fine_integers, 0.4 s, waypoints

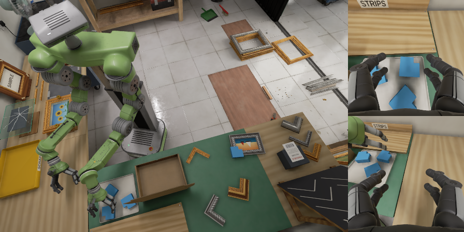R 613 -98 147, 65 49 -57, 60 -80 0, 86, tips 18 -51 146, 18 51 147, -18 51 147, -18 -51 147. L 697 144 111, 63 25 -73, 37 -93 1, 86, tips 18 51 147, 18 -51 147, -18 -51 147, -18 52 147. Base. Camera 561 600 1162, -43 -15 -89, -19 98 -8
61260,-9848,14657,-24212,-8162,-12616,8625,1842,-5128,14634,1842,5097,14677,-1842,5097,14677,-1842,-5058,14678,69699,14401,11065,-27557,-5367,-10807,8625,1842,5119,14652,1842,-5106,14684,-1842,-5104,14686,-1842,5151,14687,0,0,0

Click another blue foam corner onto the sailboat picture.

61250,-9861,14661,-24205,-8178,-12610,8680,1842,-5165,14696,1842,5127,14676,-1842,5128,14675,-1842,-5089,14676,71724,13464,10896,-27662,-4827,-10888,8585,1842,5103,14654,1842,-5076,14685,-1842,-5063,14718,-1842,5118,14689,2,0,-1
